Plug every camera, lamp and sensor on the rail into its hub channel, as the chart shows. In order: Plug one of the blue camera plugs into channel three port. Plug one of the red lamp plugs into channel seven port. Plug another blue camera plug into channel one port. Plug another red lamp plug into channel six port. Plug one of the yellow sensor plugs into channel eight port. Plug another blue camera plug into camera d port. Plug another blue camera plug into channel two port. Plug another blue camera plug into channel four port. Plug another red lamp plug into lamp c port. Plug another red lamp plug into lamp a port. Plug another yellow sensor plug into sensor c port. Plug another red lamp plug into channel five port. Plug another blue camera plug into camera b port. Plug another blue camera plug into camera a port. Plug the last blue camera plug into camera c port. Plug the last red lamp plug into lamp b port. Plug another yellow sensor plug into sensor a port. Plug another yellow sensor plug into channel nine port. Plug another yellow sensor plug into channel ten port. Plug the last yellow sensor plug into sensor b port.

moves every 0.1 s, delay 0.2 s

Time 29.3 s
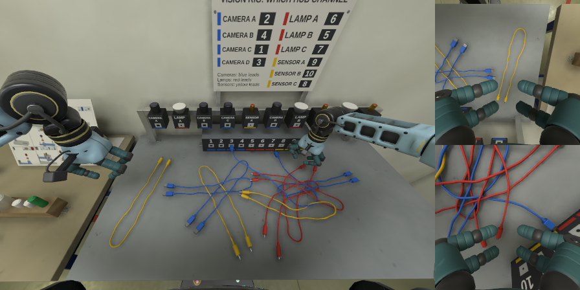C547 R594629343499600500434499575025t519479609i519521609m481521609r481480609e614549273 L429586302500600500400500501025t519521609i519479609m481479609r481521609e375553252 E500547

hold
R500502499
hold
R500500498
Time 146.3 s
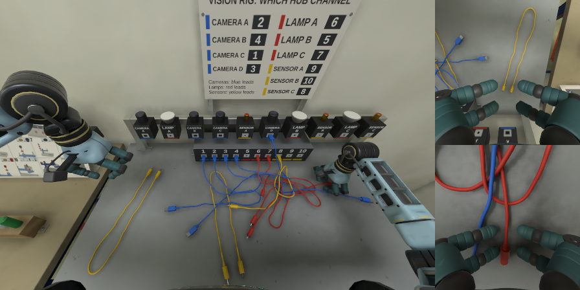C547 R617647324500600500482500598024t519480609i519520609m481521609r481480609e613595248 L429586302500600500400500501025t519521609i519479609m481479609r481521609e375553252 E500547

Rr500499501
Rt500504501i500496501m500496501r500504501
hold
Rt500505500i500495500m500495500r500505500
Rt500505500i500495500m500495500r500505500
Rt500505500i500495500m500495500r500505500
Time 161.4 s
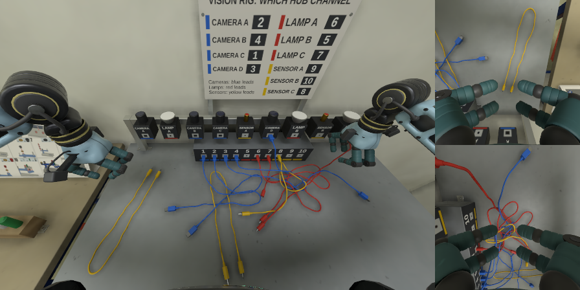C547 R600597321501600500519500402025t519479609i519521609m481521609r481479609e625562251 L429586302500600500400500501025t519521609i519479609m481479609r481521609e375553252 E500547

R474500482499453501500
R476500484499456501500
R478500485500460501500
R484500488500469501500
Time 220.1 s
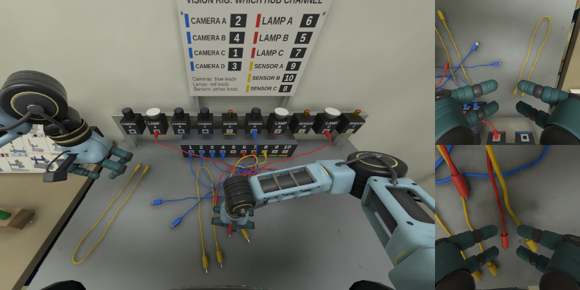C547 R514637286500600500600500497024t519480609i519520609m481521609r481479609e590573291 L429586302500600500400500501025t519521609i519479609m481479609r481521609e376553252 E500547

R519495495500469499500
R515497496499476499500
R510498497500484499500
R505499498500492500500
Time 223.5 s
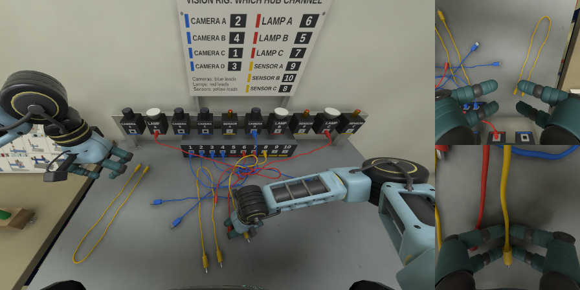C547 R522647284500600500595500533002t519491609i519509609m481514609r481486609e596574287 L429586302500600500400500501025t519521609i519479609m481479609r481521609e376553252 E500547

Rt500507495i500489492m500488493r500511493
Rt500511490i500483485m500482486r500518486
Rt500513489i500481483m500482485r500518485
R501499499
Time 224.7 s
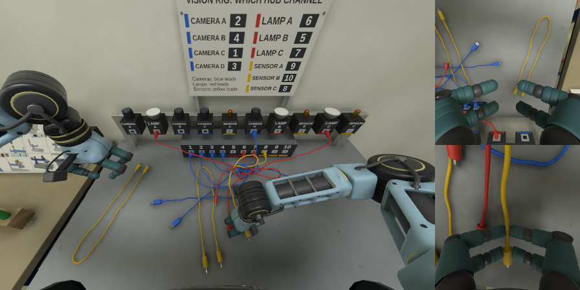C547 R522640283500600500595500533000t519492608i519508608m481512608r481488608e597571287 L429586302500600500400500501025t519521609i519479609m481479609r481521609e375553252 E500547

hold
hold
R505489506500508500500e505491499
R510477513500517500500
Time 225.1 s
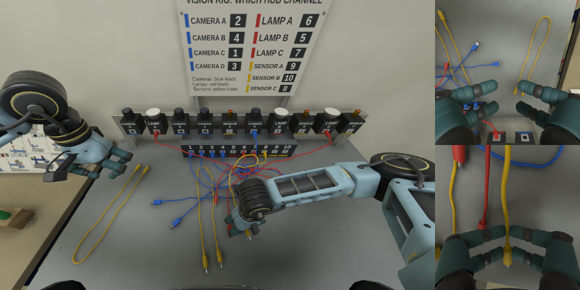C547 R522639283500600500595500533000t519492608i519508608m481512608r481488608e597571287 L429586302500600500400500501025t519521609i519479609m481479609r481521609e375553252 E500547

R517461523500529500500
R522450529500537500500
R527446532500542500500
R530448531500545500500
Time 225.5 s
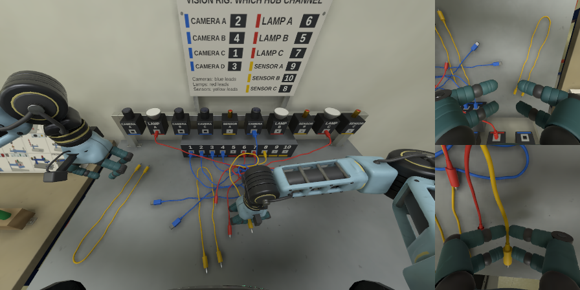C547 R527627291500600500600500503000t519492608i519508608m481512608r481488608e603564284 L429586302500600500400500501025t519521609i519479609m481479609r481521609e375553252 E500547

R535458525500546500500
R540469519500547500500
R544478514500547499500
R546483512500547499500
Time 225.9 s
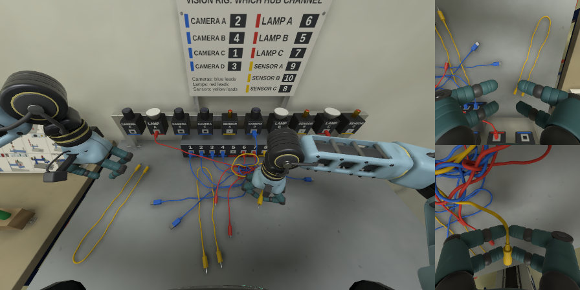C547 R539611300499600500586501449000t519492608i519508608m481512608r481488608e612558276 L429586302500600500400500501025t519521609i519479609m481479609r481521609e375553252 E500547

R547485510500547499500e522490468
R547486509500546499500
R547486510500546499500
R546486509500546500500
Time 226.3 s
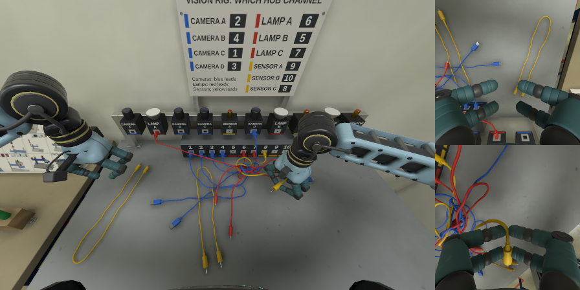C547 R555606305500600500544501410000t519492608i519508608m481512608r481488608e620555264 L429586302500600500400500501025t519521609i519479609m481479609r481521609e375553252 E500547

R546486510500547499500
R547486510500547499500
R549488511500546499500
R552490512500545499500
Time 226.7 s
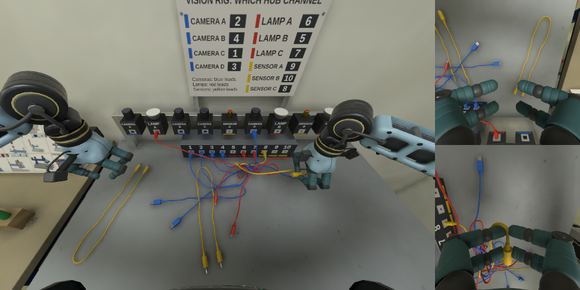C547 R572601308500600500488500401000t519492608i519508608m481512608r481488608e625554253 L429586302500600500400500501025t519521609i519479609m481479609r481521609e375553252 E500547

R559494516500544499500
R565498519500543499500
R569502521500541499500
R571504522501540499500
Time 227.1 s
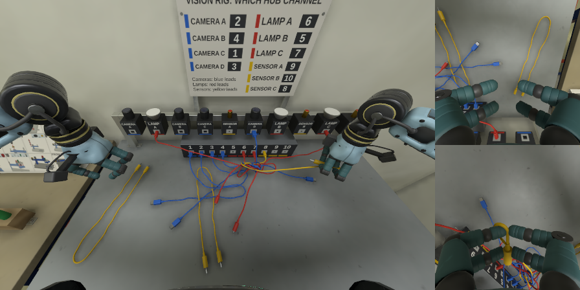C547 R592598314500600500437499422000t519492608i519508608m481512608r481488608e627554247 L429586302500600500400500501025t519521609i519479609m481479609r481521609e375553252 E500547

R571505523501539499500
R571506524501539499500
R569509527501537499500
R564512530500535498500e492499529 Le501500501
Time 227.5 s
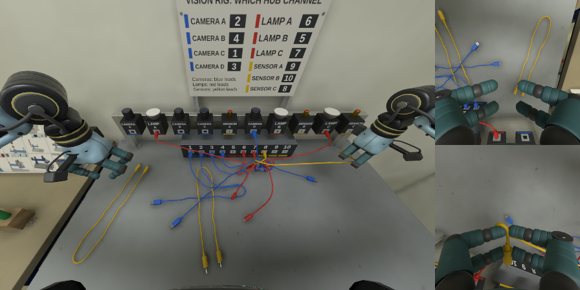C547 R617600323499600500408499462000t519492608i519508608m481512608r481488608e626554247 L429586302500600500400500501025t519521609i519479609m481479609r481521609e375553252 E500547

R549514534500527498500
R533513536501518498500
R517510531501509498500
R506505522
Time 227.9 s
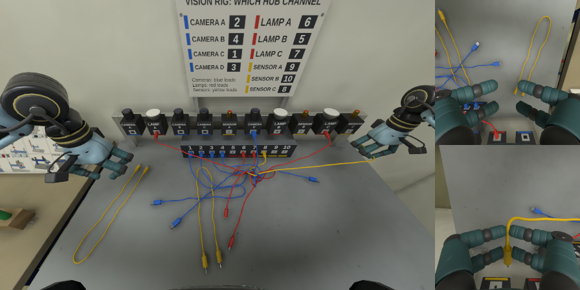C547 R636605334498600499400498497000t519492608i519508608m481511608r481488608e622555260 L429587302500600500400500501025t519521609i519479609m481479609r481521609e375554252 E500547

R501502513
hold
R500499502501500498500
R499499500
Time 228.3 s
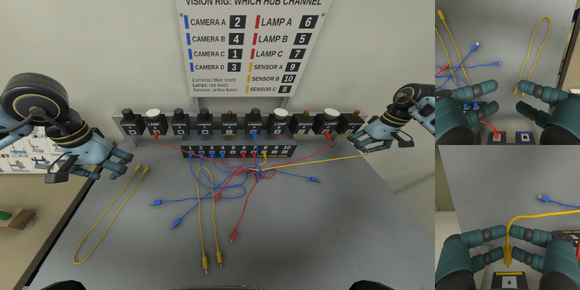C547 R639607340499600499400499500000t519492608i519508608m481511608r481488608e619555266 L429587301500600500400500501025t519521609i519479609m481479609r481521609e375554251 E500547

R499499500501500499500
hold
hold
hold
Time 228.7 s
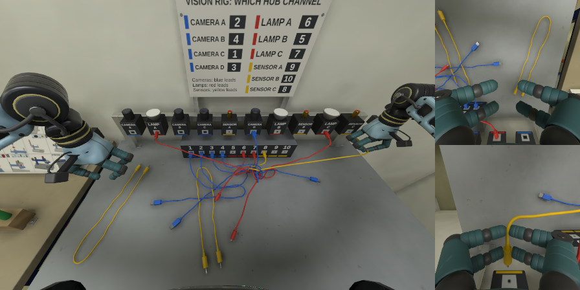C547 R638607341501600500400501500000t519492608i519508608m481511608r481488608e619555266 L429587302500600500400500501025t519521609i519479609m481479609r481521609e375554252 E500547

hold
R499499498
hold
R499499498
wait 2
R498497505
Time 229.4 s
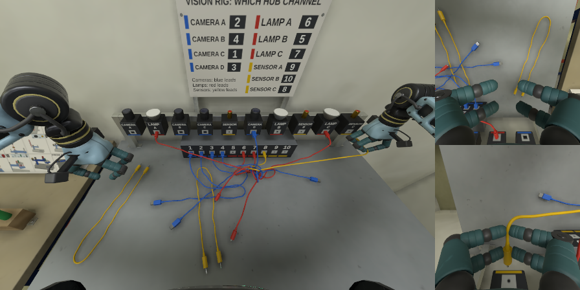C547 R638607340501600500400501500000t519492608i519508608m481511608r481488608e619555266 L429587302500600500400500501025t519521609i519479609m481479609r481521609e375554252 E500547

R498495512
R498495514
R498497512
R499499509
R500499508
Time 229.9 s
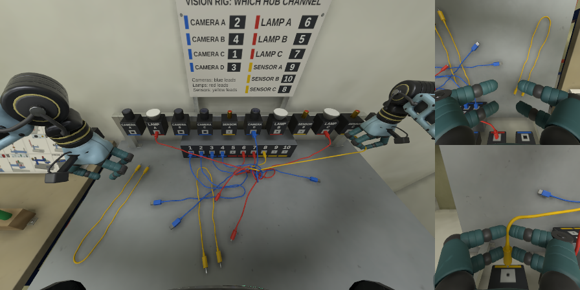C547 R638606344500600500400500500000t519492608i519508608m481511608r481488608e615555271 L429587302500600500400500501025t519521609i519479609m481479609r481521609e375554252 E500547

R500499507
R499499507
hold
hold
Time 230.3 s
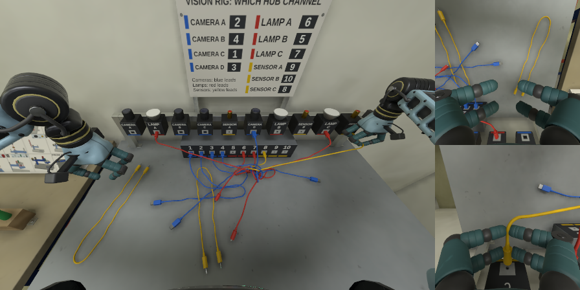C547 R638606348500600500400500500000t519492608i519508608m481511608r481488608e612555276 L429587301500600500400500501025t519521609i519479609m481479609r481521609e375554252 E500547

hold
hold
R500500503
R500500506
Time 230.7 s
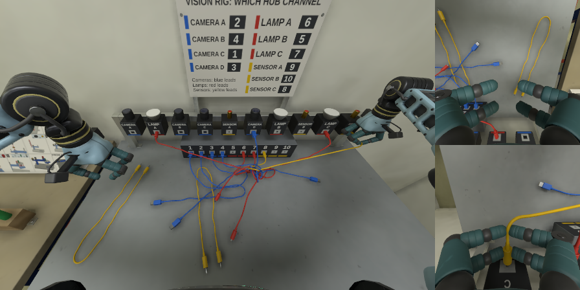C547 R638606349500600500400500501000t519492608i519508608m481511608r481488608e612555276 L429587302500600500400500501025t519521609i519479609m481479609r481521609e375554252 E500547

R499500509
R499500511
R499499509
hold
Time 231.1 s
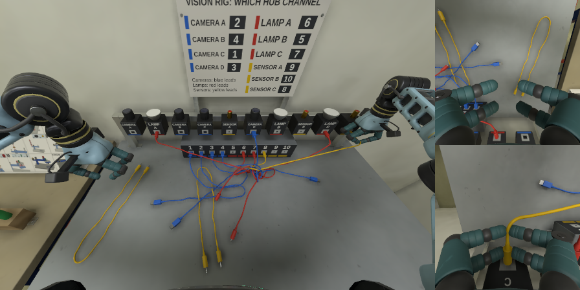C547 R638606351500600500400500500000t519492608i519508608m481511608r481488608e608554281 L429587302500600500400500501025t519521609i519479609m481479609r481521609e375554253 E500547

hold
hold
hold
R499500500
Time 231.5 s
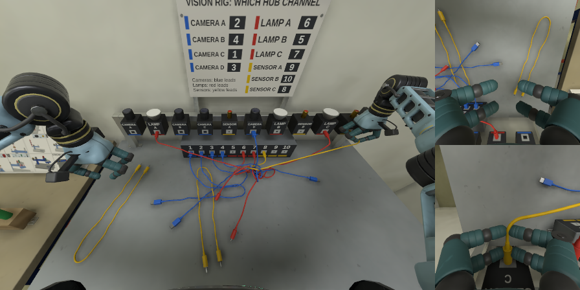C547 R638606353501600501400501500000t519492608i519508608m481511608r481488608e606554283 L429587302500600500400500501025t519521609i519479609m481479609r481521609e375554253 E500547

R499498497t500506494i500488490m500489491r500512490
R498489490499499501500t500496499i500501498m500500498r500501498
R494479482499497501500t500488501i500511501m500508501r500492501
R480474468500489501500t500487501i500513501m500510501r500491500
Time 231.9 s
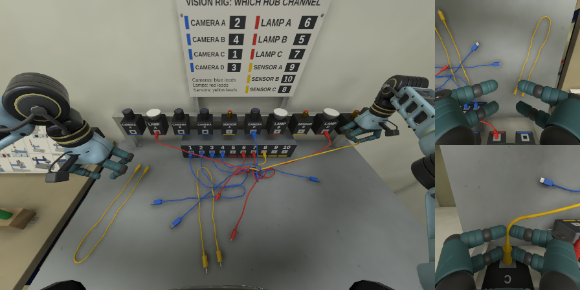C547 R638605351501600500400501500001t519491608i519508608m481512608r481487609e609554279 L429587302500600500400500501025t519521609i519479609m481479609r481521609e375554252 E500547

R464477456500480500500i500513501m500509502
R447487456500470500500t500497500i500506500m500504501r500496500
R436496465499464501500i500501500
R429501478498460502500
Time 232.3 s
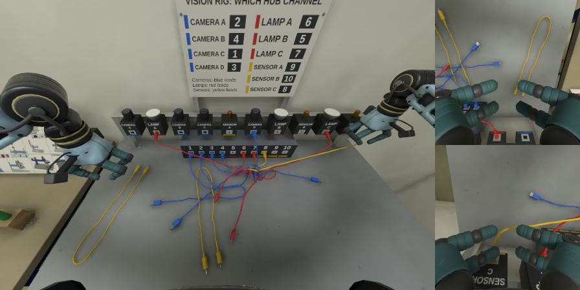C547 R627598339502600501402502479027t519479609i519522609m481520609r481479609e621553263 L429587301500600500400500501025t519521609i519479609m481479609r481521609e375554252 E500547

R426502486498458502500
R424500490499458502500e496498508 Le500501501
R424499489499457501500e493497514
R424499489499457501500
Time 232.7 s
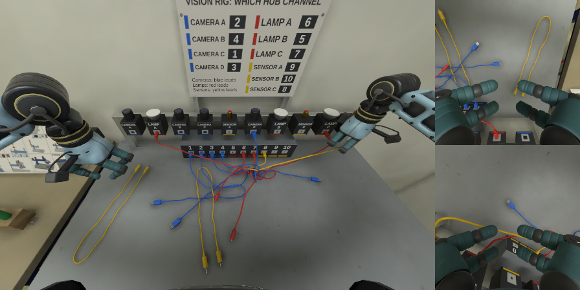C547 R602598333501600501424501435025t519479609i519521609m481520609r481479609e622554259 L429587302500600500400500501025t519521609i519479609m481479609r481521609e375554252 E500547

R424499489499457501500
R424500489499457501500
R424500487499457501500
R425500485499458501500
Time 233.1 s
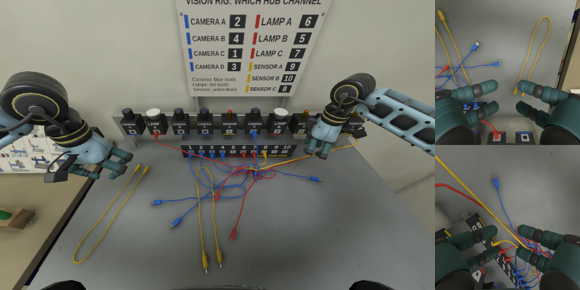C547 R575598330501600501467501406025t519479609i519521609m481520609r481479609e618553268 L429586302500600500400500501025t519521609i519479609m481479609r481521609e375554252 E500547

R426499483499458502500e473496533
R426499482500458502500
R426500481500458501500
R426501481500458501500
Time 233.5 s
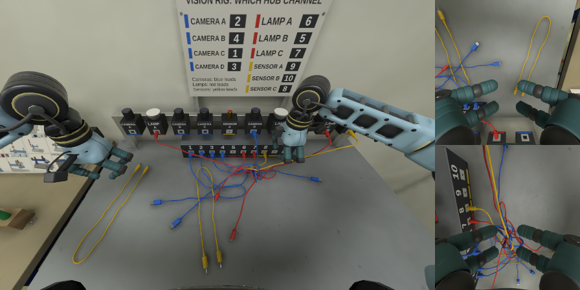C547 R549597325501600500518500402025t519479609i519521609m481520609r481479609e609552279 L429586302500600500400500501025t519521609i519479609m481479609r481521609e375554252 E500547

R427505482500459501500
R433519483500462501500
R442536485500467501500
R453552487500473501500
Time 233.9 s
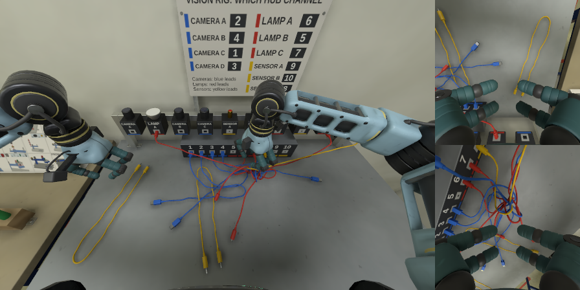C547 R523600319501600500563500423025t519479609i519521609m481520609r481479609e594552291 L429586302500600500400500501025t519521609i519479609m481479609r481521609e376554252 E500547

R462561489500478502500
R470563491500482502500
R476558493500486501500
R485545494501491501500
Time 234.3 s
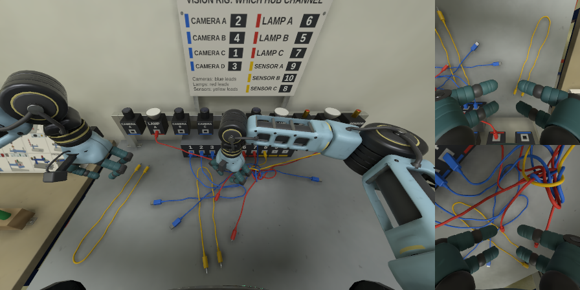C547 R508619316501600500583499444025t519479609i519521609m481520609r481479609e582561297 L429586301500600500400500501025t519521609i519479609m481479609r481521609e376554252 E500547

R492531496501495501500
R498517498
R500508499
hold
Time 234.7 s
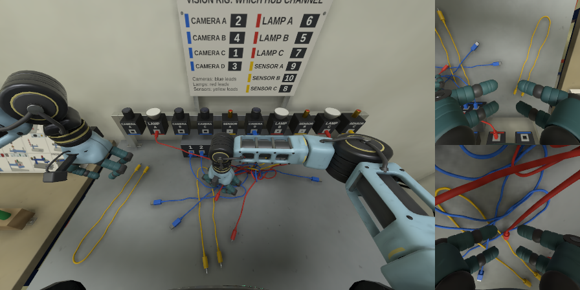C547 R504632314501600500587499451025t519479609i519521609m481520609r481479609e578567297 L429586301500600500400500501025t519521609i519479609m481479609r481521609e376554252 E500547

hold
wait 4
R502500499
hold
hold
